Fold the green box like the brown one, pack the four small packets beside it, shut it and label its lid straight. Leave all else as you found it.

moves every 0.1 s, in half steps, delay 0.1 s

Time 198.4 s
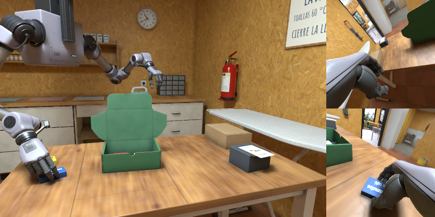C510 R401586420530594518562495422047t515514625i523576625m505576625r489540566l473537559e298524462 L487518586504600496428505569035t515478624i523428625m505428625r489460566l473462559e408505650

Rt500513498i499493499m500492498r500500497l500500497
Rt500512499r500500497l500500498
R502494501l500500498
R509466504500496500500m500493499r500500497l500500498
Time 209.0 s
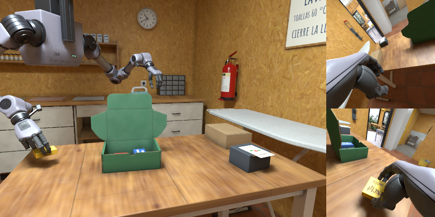C510 R382572444528594520569494427051t514512624i523578625m505578625r488541557l473539552e276510478 L487518587504600496428505569035t515478624i523428625m505428625r489460566l473462559e408505650

R547464470502452501500
R551478468500448500500
R549484469500448500500r500501500l500501499
R548488468500448500500
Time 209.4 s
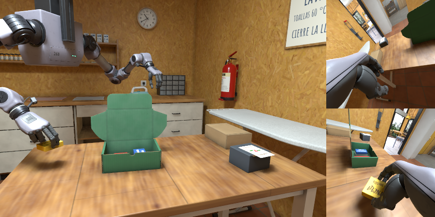C510 R392564437519594528590495457051t515512624i523578625m505578625r488542556l472539552e281498442 L487518586504600496428505569035t515478624i523428625m505428625r489460566l473462559e408505650

R549488466500448500500
R552486466500448500500
R553486471500450500500
R559488483502456501500
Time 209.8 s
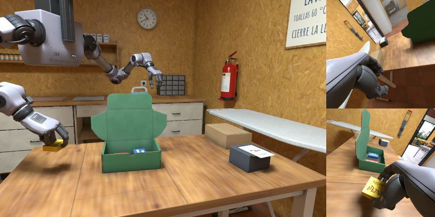C510 R402562430507594533600495494051t515512624i523578625m505578625r488543556l472540551e296489420 L487518586504600496428505569035t515478624i523428625m505428625r489460566l473462559e408505649

R567492499503462500500
R578494515501470498500
R586498525500478500500
R593502538500488500500
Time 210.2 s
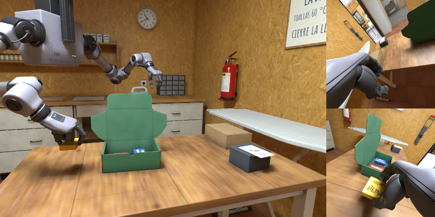C510 R417560431498594535598495520051t515512624i523578625m505578625r488543556l472540551e313509426 L487518586504600496428505569035t515478624i523428625m505428625r489460566l473462559e408505649

R602504549
R606504555
R608506556
R605510553
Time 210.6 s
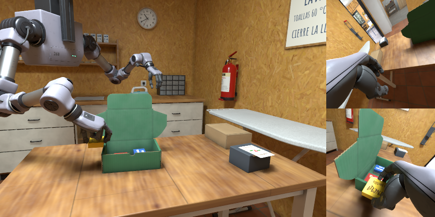C510 R439561441497594535597495523051t515512624i523578625m505578625r488543556l472540551e340528445 L487518587504600496428505569035t515478624i523428625m505428625r489460566l473462559e408505649

R594516548497498500500
R564534534
R538550520
R514560508
